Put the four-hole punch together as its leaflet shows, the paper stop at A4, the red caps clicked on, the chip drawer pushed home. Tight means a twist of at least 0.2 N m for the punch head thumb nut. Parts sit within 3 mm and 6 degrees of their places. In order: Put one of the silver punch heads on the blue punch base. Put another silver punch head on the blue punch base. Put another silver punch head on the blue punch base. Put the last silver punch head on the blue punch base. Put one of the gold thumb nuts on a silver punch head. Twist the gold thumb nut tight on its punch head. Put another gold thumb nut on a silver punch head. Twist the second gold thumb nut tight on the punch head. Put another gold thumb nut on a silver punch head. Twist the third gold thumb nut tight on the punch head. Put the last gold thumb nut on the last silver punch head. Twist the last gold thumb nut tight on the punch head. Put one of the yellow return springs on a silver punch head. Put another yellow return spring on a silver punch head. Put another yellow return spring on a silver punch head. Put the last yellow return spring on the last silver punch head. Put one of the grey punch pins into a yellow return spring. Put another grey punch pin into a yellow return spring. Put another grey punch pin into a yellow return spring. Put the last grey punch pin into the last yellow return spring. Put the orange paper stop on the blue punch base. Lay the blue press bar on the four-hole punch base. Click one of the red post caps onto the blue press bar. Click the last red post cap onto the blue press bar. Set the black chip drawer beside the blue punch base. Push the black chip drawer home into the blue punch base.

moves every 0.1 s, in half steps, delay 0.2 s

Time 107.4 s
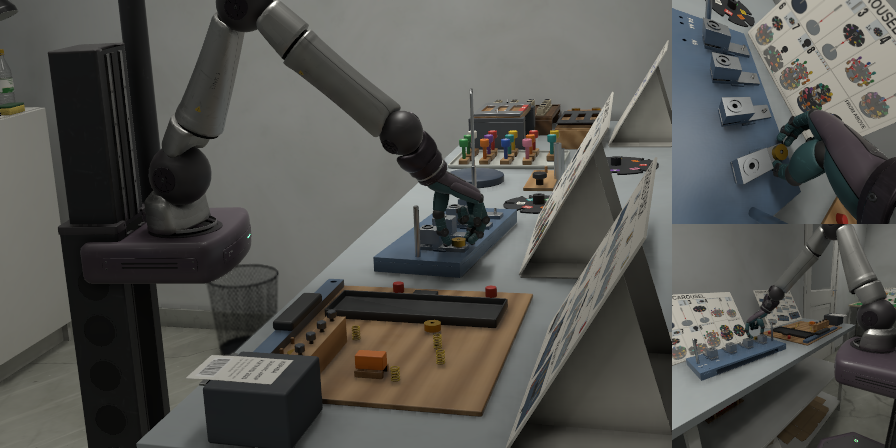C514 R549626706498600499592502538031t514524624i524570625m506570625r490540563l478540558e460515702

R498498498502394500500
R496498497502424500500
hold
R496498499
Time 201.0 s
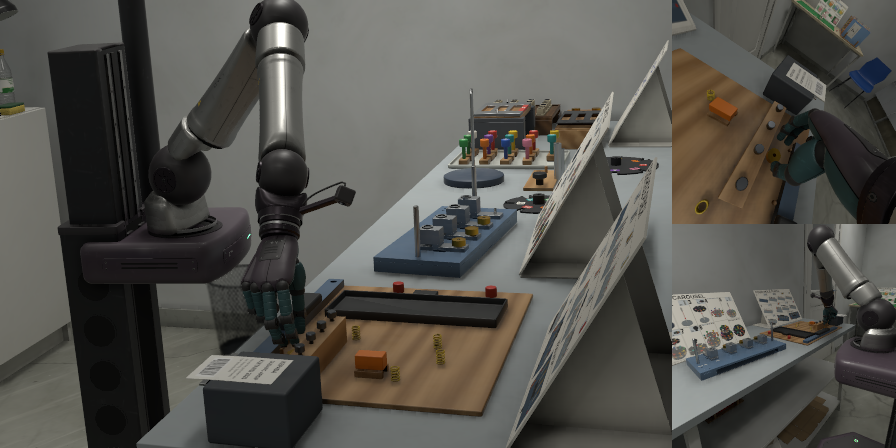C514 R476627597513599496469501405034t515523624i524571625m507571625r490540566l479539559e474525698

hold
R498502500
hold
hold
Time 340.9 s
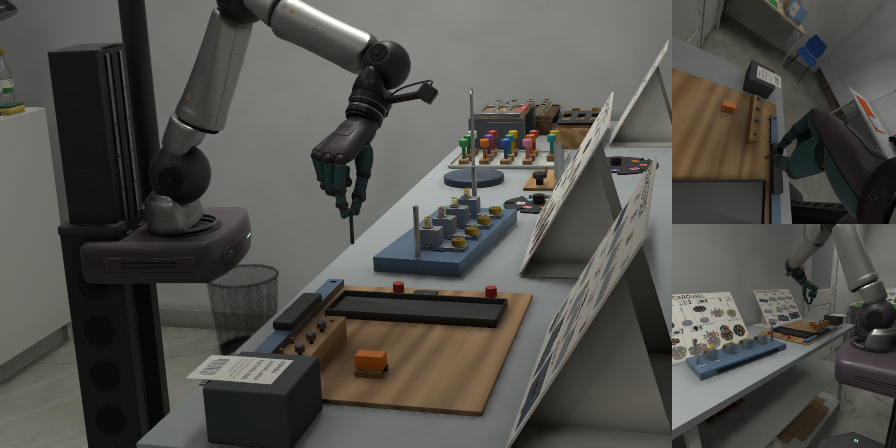C514 R500589632496600494435493424002t516535624i516558626m507545563r490542556l478542551e458512715

R564500654502474500500
R565500652502474500500
R565498652500474500500
R565498652500474500500
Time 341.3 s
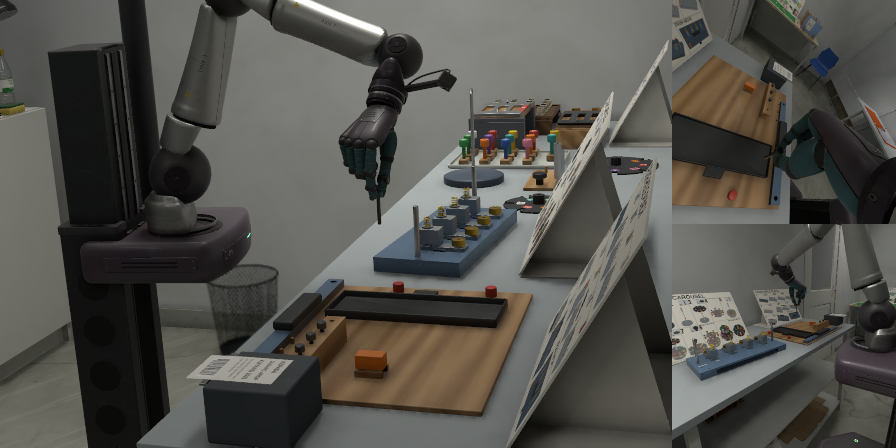C514 R512589658497600494448494415002t516535624i516558626m507545563r490542556l478542551e452509723

R565498652500474500500
R565500652502474500500
R565500652502474500500
R565500652502474500500
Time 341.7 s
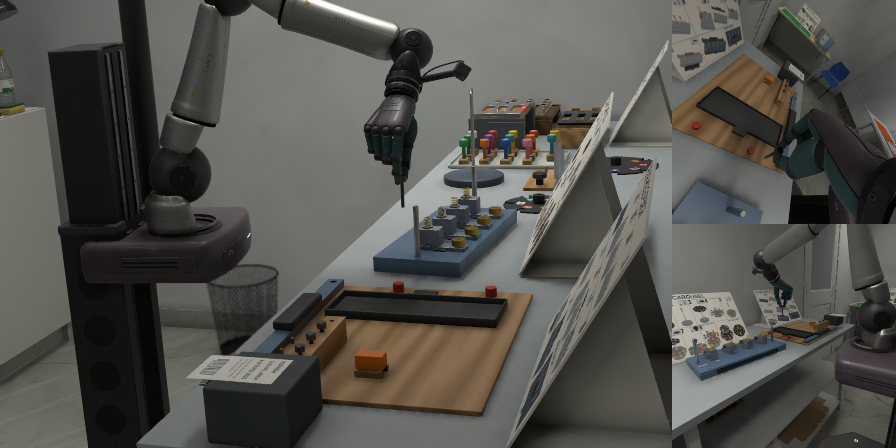C514 R523589683498600493461493408002t516535624i516558626m507545563r490542556l478542551e451509728

R565498652500474500500
R565500650500474500500t500513496r500501500
R565500650500474500500
R565500650502474500500
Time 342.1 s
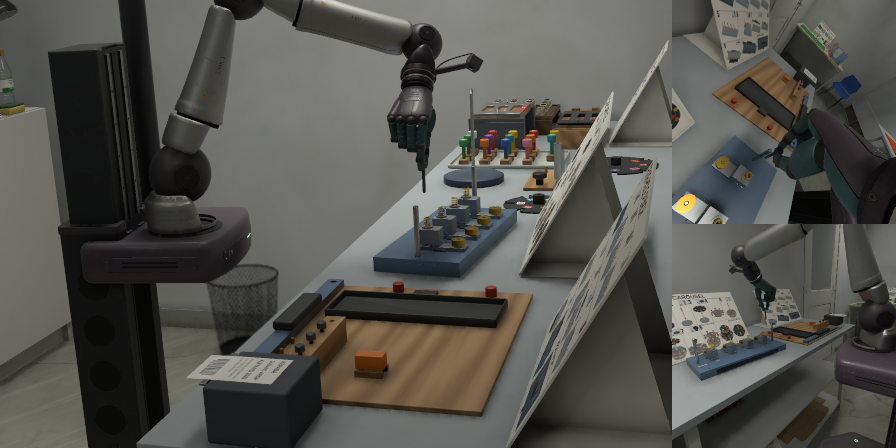C514 R534589709498600493475493403002t516535624i516558626m507545563r490542556l478542551e455511734

R565498652502474500500
R563498652502474500500
R565502652500474498500
R563508648500474498500
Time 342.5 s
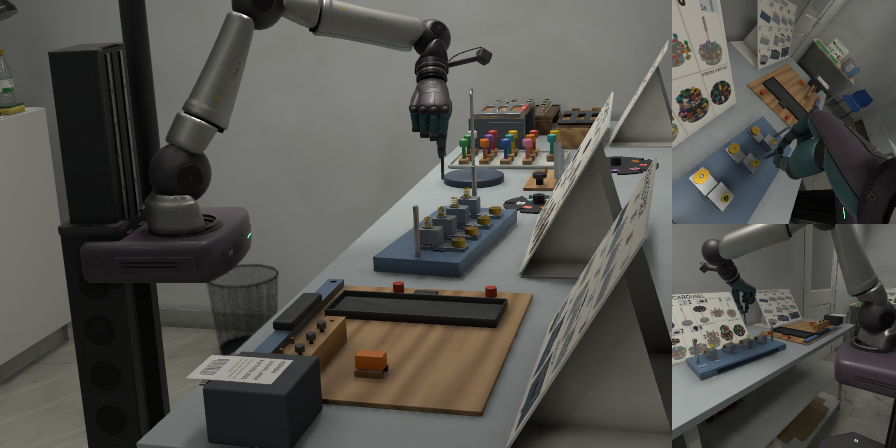C514 R546589734499600493490493401002t515535624i516558626m507545563r490543556l478542551e462516743

R558526634500476498500e558568557
R548544614500480500500
R533556578502486500500
R517556544
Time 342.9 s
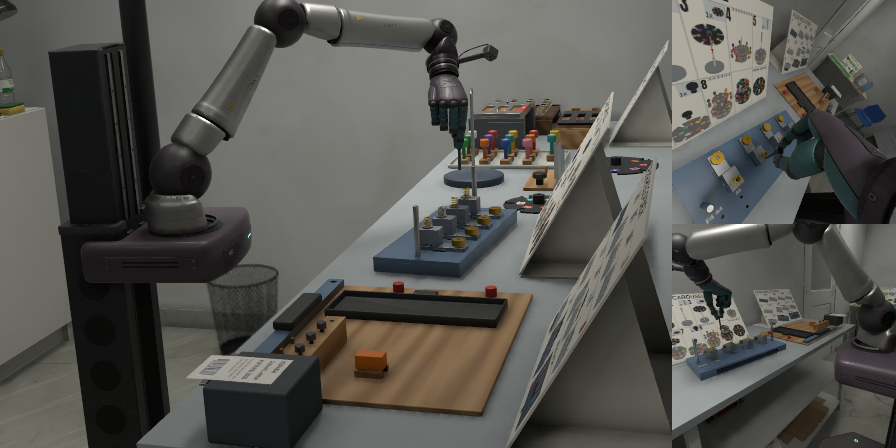C514 R557592758500600493504493400002t515535624i516558626m507545563r490543556l478542551e471526753

R505542517
R499526504
R498512500500500498500
R498506498
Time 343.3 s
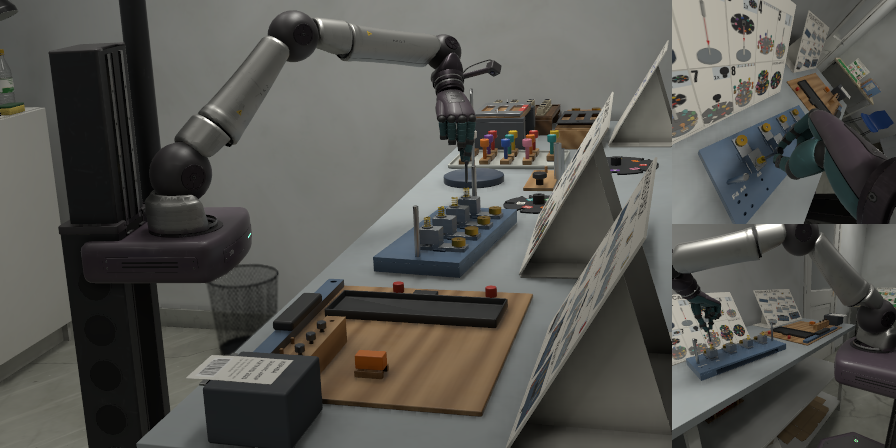C514 R560600766500600493509493401002t515535624i516558626m507545563r490543556l478542551e477534758

hold
hold
hold
hold
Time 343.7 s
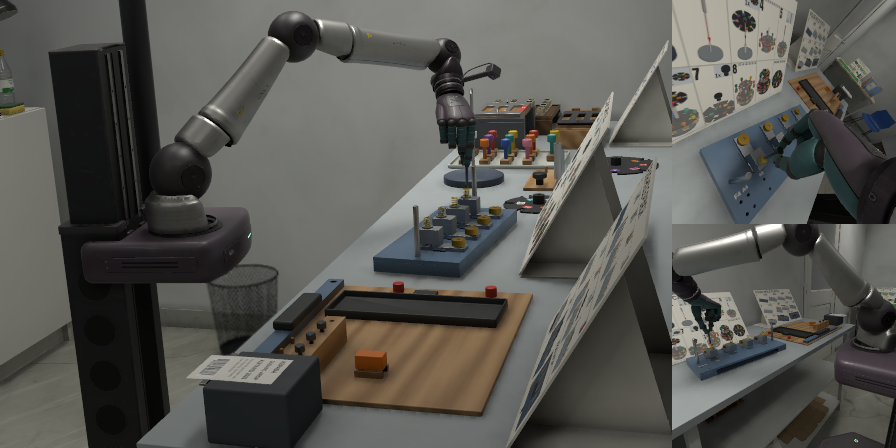C514 R560602766501600493509493401002t515535624i516558626m507545563r490543556l478542551e477534759

hold
R496498497
hold
hold
R496498497
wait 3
R496498497
R493500496500500498500
R493506496
R494512499
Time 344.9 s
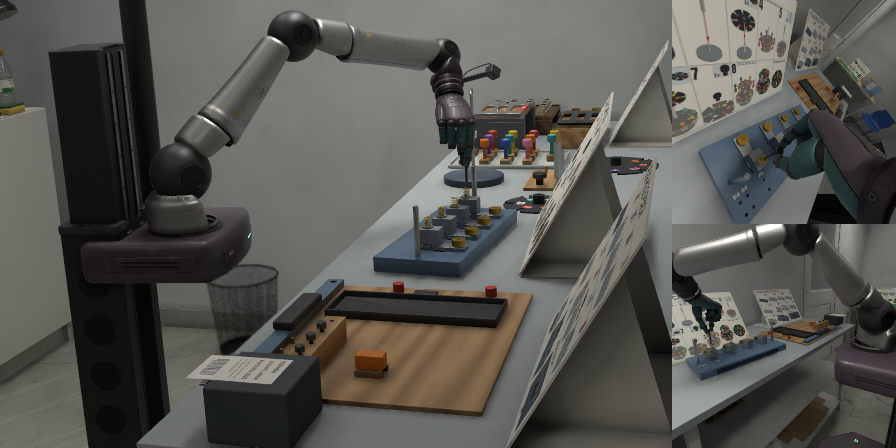C514 R560602766501600493509493401002t515535624i516558626m507545563r490543556l478542551e476534758

R496518499
R498524500t502514496
R498520498
R498516498
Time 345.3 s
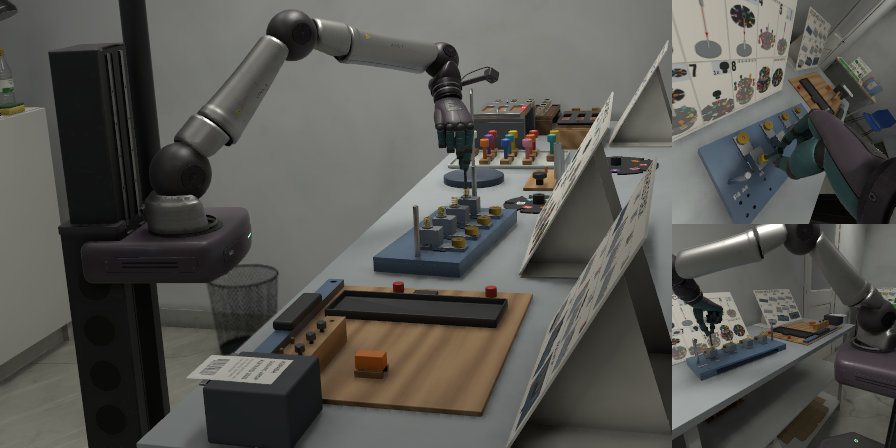C514 R559604766501600493508493401002t515535624i516558626m507545563r490543556l478542551e476533758

R498512498
R496510497
R496508499
R496506499
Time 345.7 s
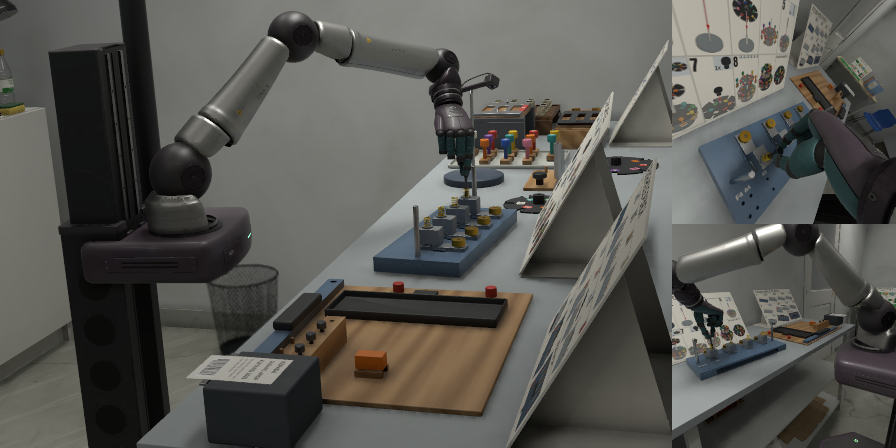C514 R559607766501600493508493401002t516535624i516558626m507545563r490543556l478542551e477534759

hold
R498506498
hold
hold
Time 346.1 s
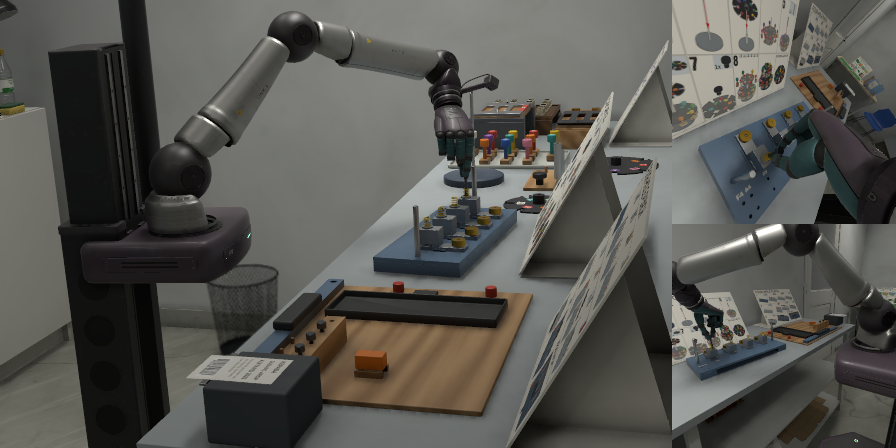C514 R559608766502600493508493401002t516535624i516558626m507545563r490543556l478542551e477534759

R496498499
R496488499
R496478499
R496470497
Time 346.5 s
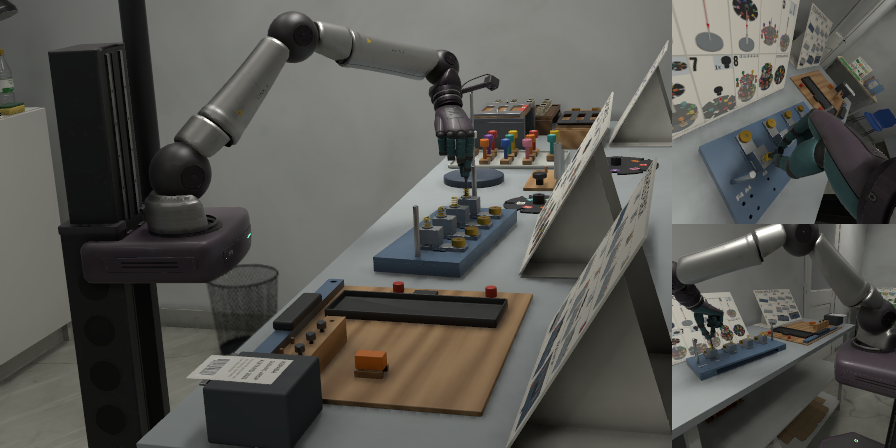C514 R559607766502600493508493401002t516535624i516558626m507545563r490543556l478542551e477534759

R496466497
R498470498
R498480500
hold
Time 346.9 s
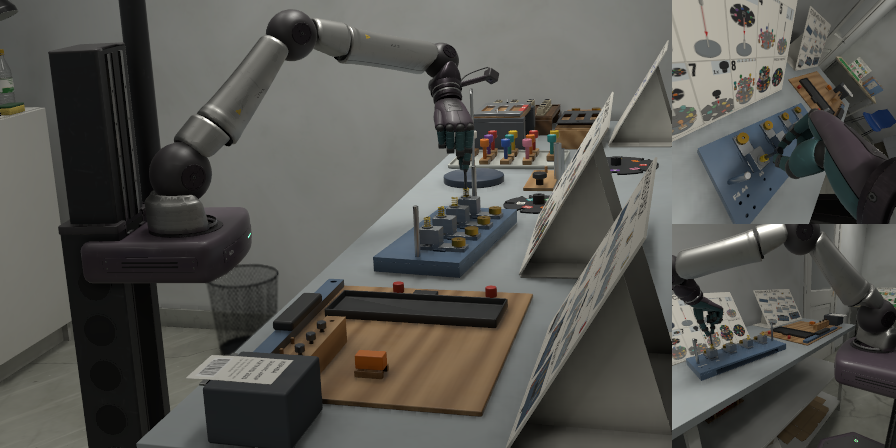C514 R559603766501600493508493401002t516535624i516558626m507545563r490543556l478542551e476533759

hold
hold
R498500498
hold
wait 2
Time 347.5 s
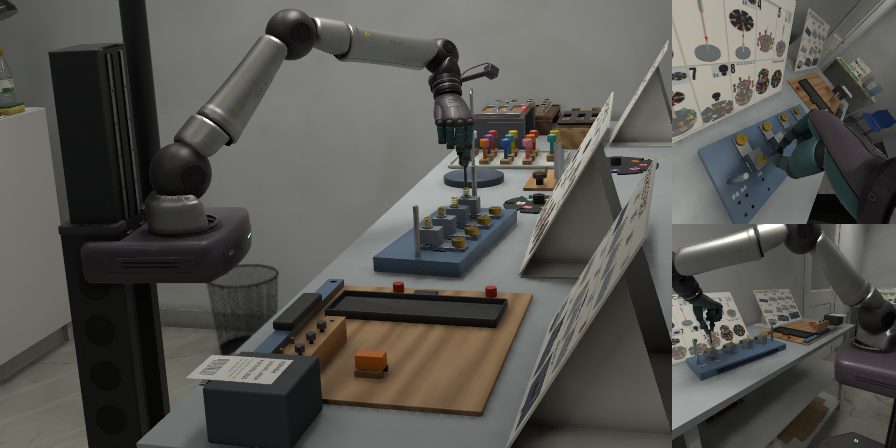C514 R559602766501600493508493401002t516535624i516558626m507545563r490543556l478542551e476533758

R496504499502500498500
R496512499504500499500
R496520499
R498524498
R498522498
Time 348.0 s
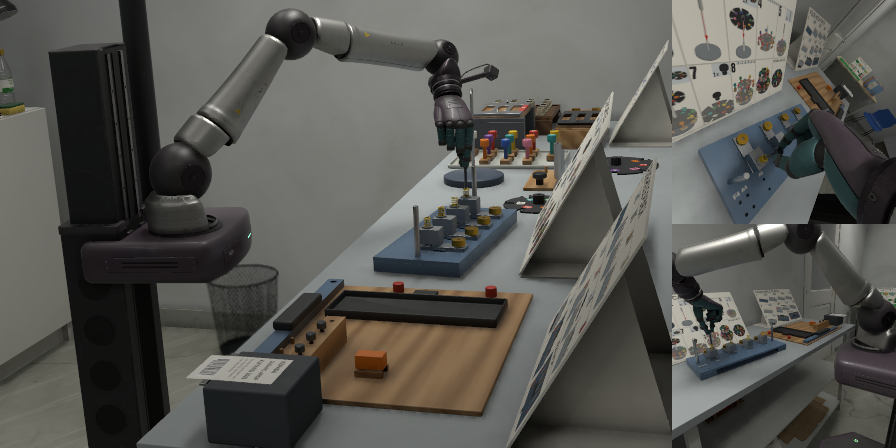C514 R559603766502600494508494401002t516535624i516558626m507545563r490543556l478542551e475533758

R498516498
R498510500
R498508500
R498508500
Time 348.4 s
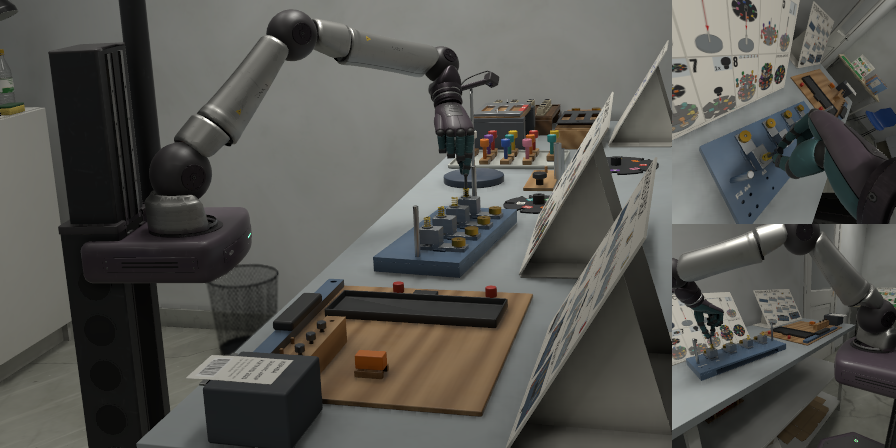C514 R559607766502600495508495400002t516535624i516558626m507545563r490543556l478542551e476533758

R498508498
hold
hold
hold
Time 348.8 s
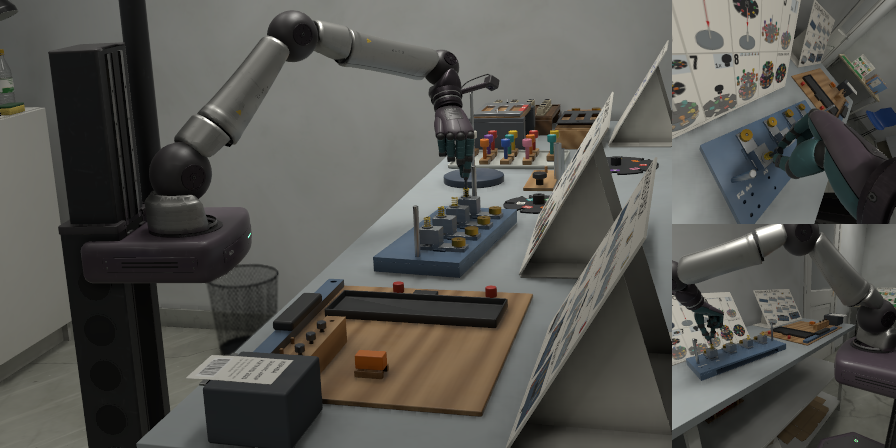C514 R559608766502600495508495400002t516535624i516558626m507545563r490543556l478542551e476534759

hold
R496504499
R496512499
R496520499
R498522500
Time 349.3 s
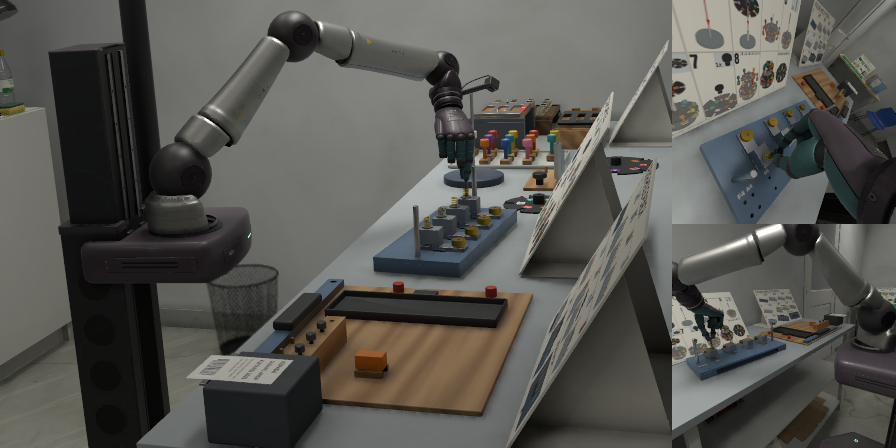C514 R559609766502600495508495400002t516535624i516558626m507545563r490543556l478542551e476534759

R498520498
R498514498
R498508498
R498504498
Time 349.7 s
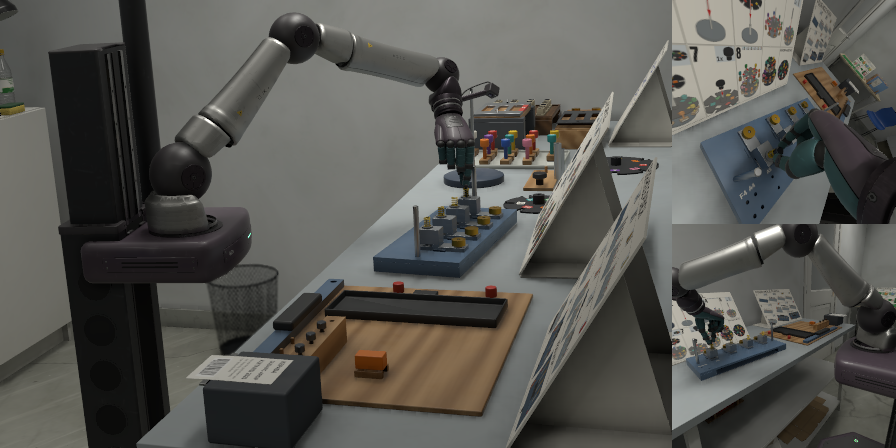C514 R559612766502600495508495400002t516535624i516558626m507545563r490543556l478542551e477535759

hold
hold
Rt501510496i502489496
Rt500504499i500496499
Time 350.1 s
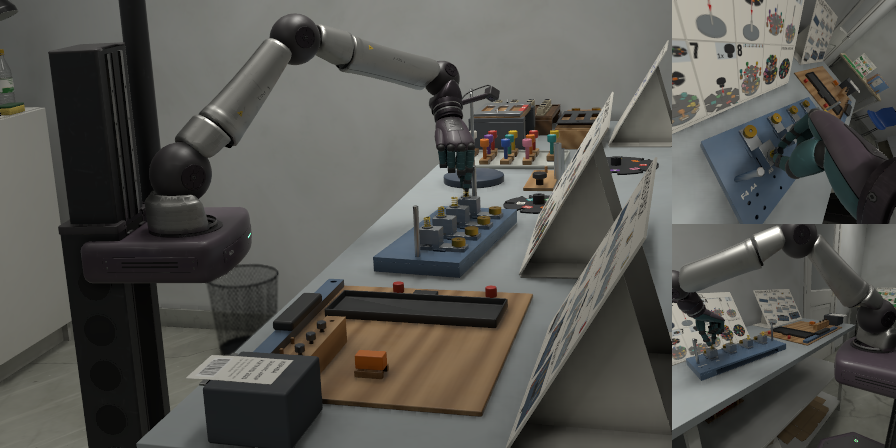C514 R559614766502600495508495400002t516535624i516558626m507545563r490543556l478542551e477535759

Rt500499500i500501500
Rt500497500i500503500
Rt500495500i499505500
Rt500492500i499509499m500498503r500499502l500498504
Rt500495500i499507500m500499504r500498506l500499503
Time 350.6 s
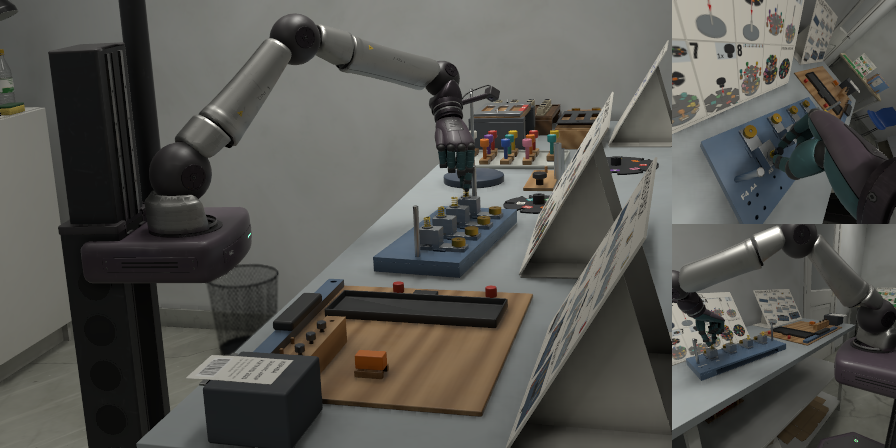C514 R559614766502600495508495400005t515533624i516560626m507545563r490543556l478542551e477535759

Ri500503500m500499507r500499504l501498506
Rm500500504l501499504
Rm500498504r500500502l500500503
R496496499m499499504l500500502
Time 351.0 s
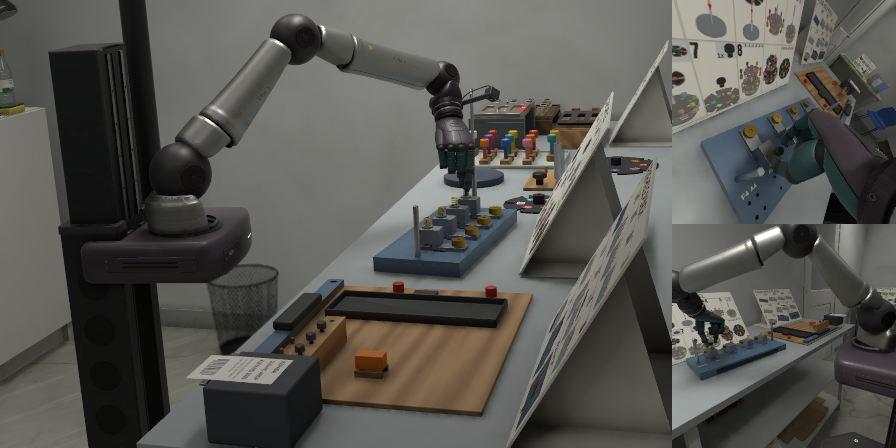C514 R559614766502600495508495400015t515526624i515568626m507544567r490541561l478540555e477535759

R493482494r500500502
R487466485502504500500r500500502
R468454459502512500500m500501502r500500502l501500501
R447452430500522500500r500500502
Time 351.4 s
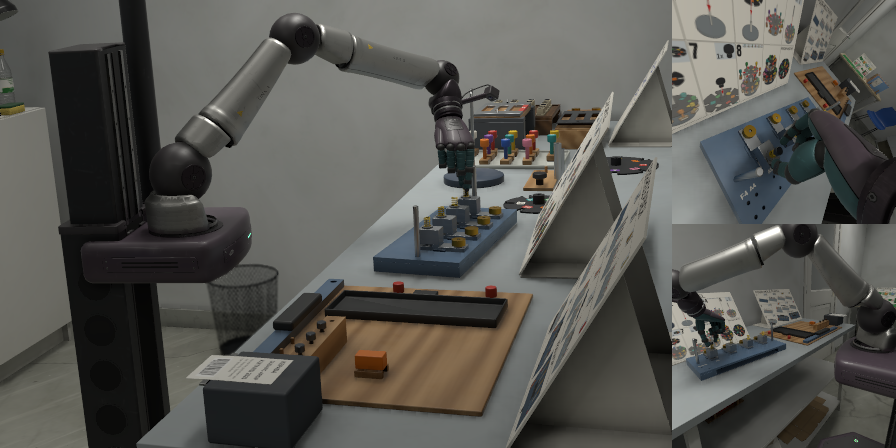C514 R559613766502600495508495400014t515526624i515567626m506542572r490541563l478539558e477535759

R424464401500532500500
R412476382500538500500r500499501e452436445
R404490370500542500500r500499501e451440441
R404494364500542502500
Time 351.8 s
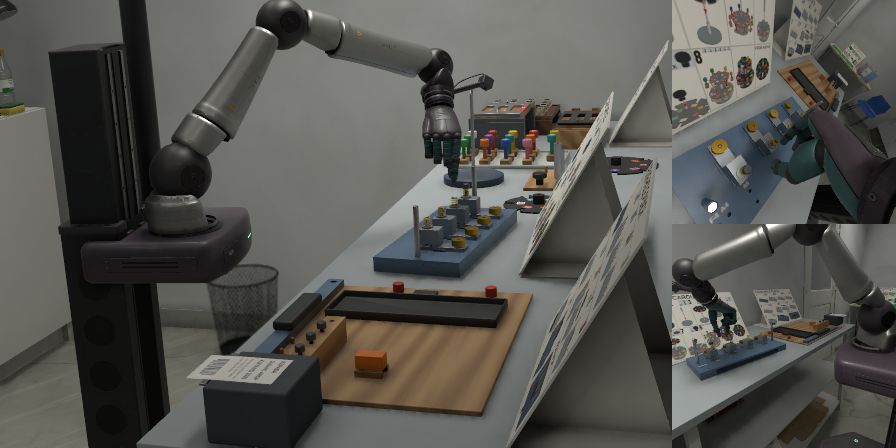C514 R550606754501600495496495400014t515526624i515567626m506543574r490541565l479539559e472527754

R404498362498542502500
R406498362500544502500
R408500361500544502500
R413498358500544502500
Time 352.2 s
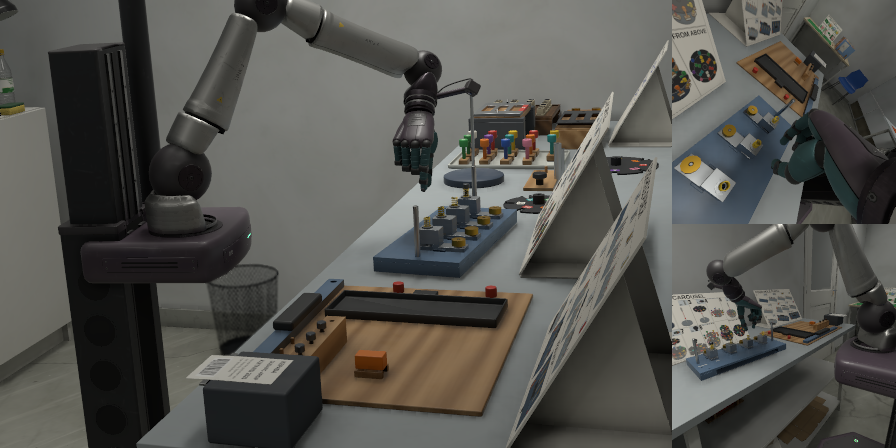C514 R535605732500600495472495404014t515526624i515567626m506543574r490540566l479539559e463518745

R416498354500544502500
R420498353498544502500
R424500352498544502500
R426500352500544502500
